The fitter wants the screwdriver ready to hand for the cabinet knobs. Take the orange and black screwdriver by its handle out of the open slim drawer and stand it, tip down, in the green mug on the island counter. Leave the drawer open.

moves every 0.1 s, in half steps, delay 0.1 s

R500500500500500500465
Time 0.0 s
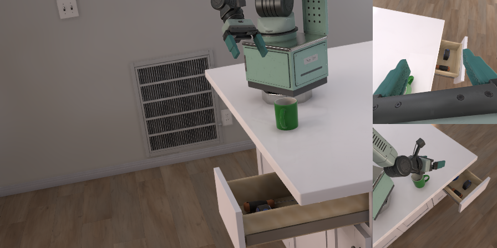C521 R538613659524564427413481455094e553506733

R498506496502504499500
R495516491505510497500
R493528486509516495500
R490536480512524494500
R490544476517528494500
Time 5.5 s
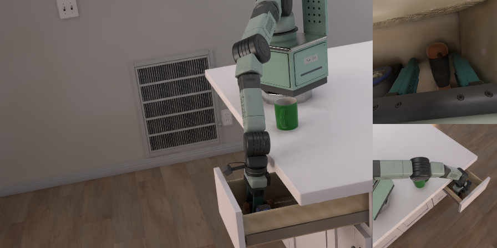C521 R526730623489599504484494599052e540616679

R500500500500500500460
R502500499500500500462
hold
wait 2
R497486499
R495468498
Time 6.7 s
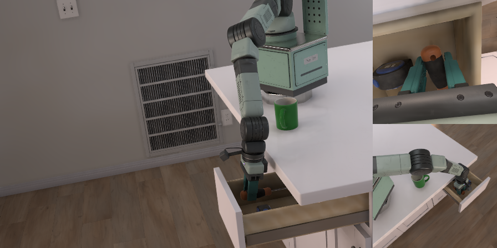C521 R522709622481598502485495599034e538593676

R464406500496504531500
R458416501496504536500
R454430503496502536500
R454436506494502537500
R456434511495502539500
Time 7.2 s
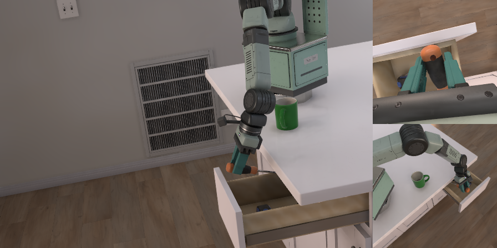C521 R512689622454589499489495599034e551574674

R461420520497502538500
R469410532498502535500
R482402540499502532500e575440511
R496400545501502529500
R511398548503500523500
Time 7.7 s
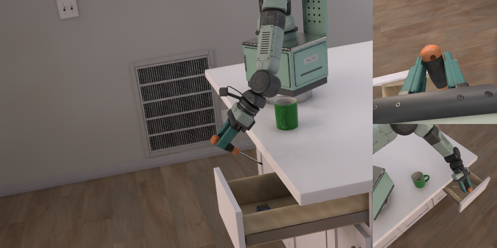C521 R504666630428569497492495600034e570558676

R523404549503500519500
R534408550502502517500
R543414550503502514500
R551416552503502514500
R557424554505502513500
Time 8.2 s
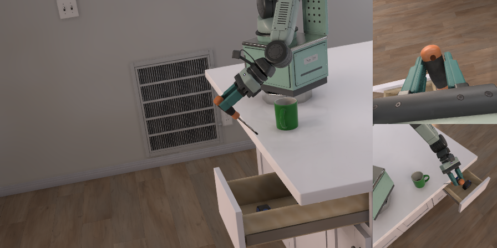C521 R512640643418557498493493600034e585539687

R564430555504502512500
R569436557502502513500e551452555
R574446561502502513500
R576458560502502513500
R574472557502502513500
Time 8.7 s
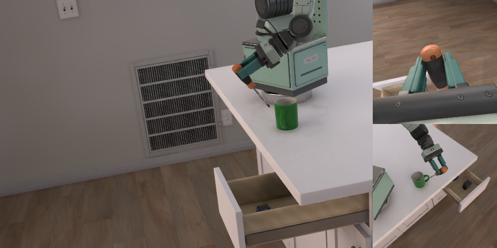C521 R532622661411546500495491599034e597526702

R568484550502502513500
R554494540502500508500
R540498529501500506500
R522500516
hold
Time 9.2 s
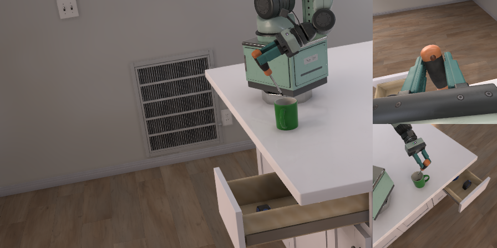C521 R545620670408539501496490599034e605524707

hold
hold
R503518501
R504536503
R508550507
R513560509
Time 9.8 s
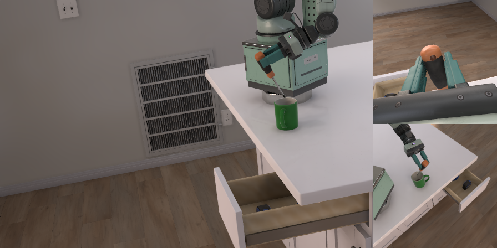C521 R546625671408539501497489599034e607529703

R515564508
R515560508
R515552508
R513548509
R513538507
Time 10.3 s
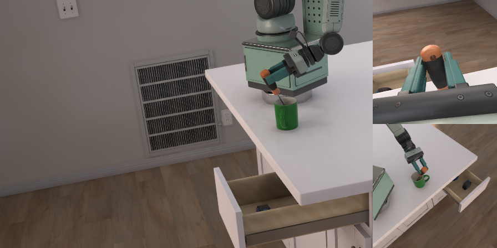C521 R550642673408539501497489599034e614542696

R509530504
R506522504
R504516503e513514498
R503508501
hold
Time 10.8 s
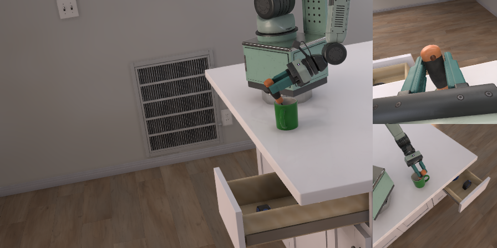C521 R552647674408539501496489599034e617546694

hold
R500500500500500500540
R500500500500500500540
R500500500500500500540
R500500500498500501540
R500500500498500501540
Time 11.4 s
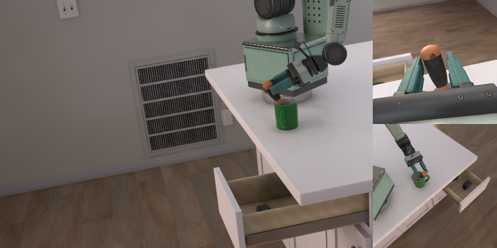C521 R552647674408539501496489599057e617546694

R500500500500500500530
hold
hold
R505492502
R516482501
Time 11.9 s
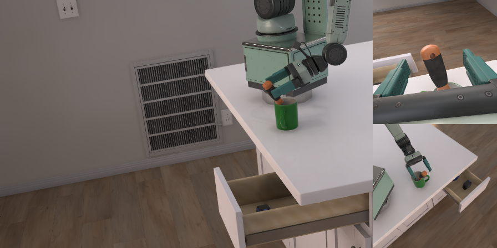C521 R552647674408539501496490599094e617546695

R527464500
R536446500
R538430501
R531424500
R524428499
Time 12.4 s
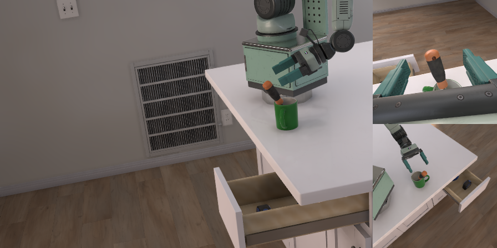C521 R560634674408539501496490599094e615533704

R516440501
R509460500
R503482501
hold
R500500500
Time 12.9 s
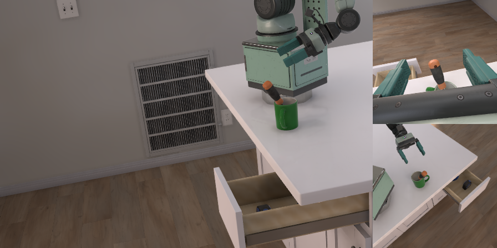C521 R563622674408539501496490599094e612526709

hold
hold
hold
hold
hold
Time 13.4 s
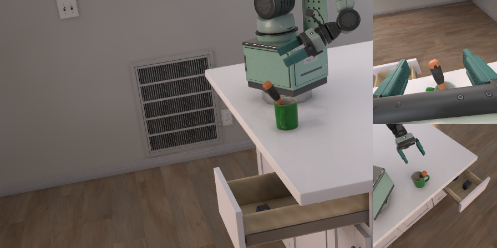C521 R563622674408539501496490599094e612527709

hold
hold
hold
hold
hold
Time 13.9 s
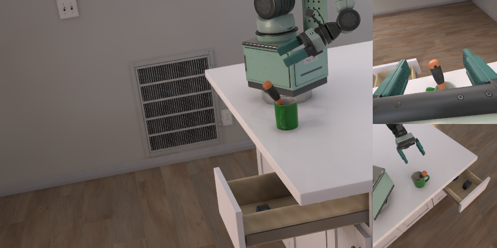C521 R563622674408539501496490599094e612527709

done
